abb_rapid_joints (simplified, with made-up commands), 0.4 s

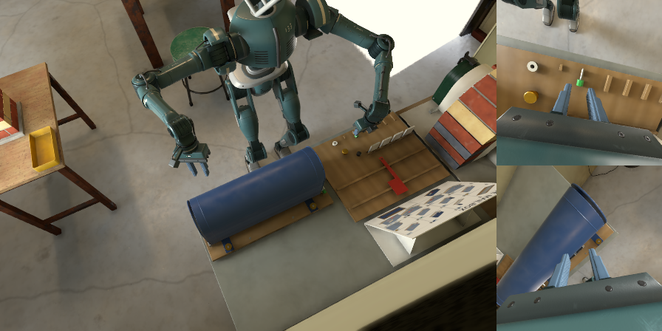R joints 121 78 -109 93 -87 86 48, 473 -473 1067, 29 0 -96, -53 -83 -16, 36. L joints 66 44 -79 83 82 -91 -142, 466 258 818, -22 -1 -98, 0 100 -1, 29. Torso joints 390. Base. Camera 1036 -450 2023, -47 13 -87, 41 91 -9
T_ROB_R: MoveAbsJ [121.5,78.0,-108.8,93.1,-87.3,85.6,48.0], v10, fine, tool0;
T_ROB_R: g_MoveTo 35.8;
T_ROB_L: MoveAbsJ [65.5,43.9,-79.1,82.9,81.8,-90.9,-142.1], v10, fine, tool0;
T_ROB_L: g_MoveTo 29.4;
Set_torso [390.3];
Set_base [0.0,0.0,0.0];

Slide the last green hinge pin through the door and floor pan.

T_ROB_L: MoveAbsJ [65.2,43.7,-79.5,82.3,81.3,-91.0,-142.3], v20, fine, tool0;
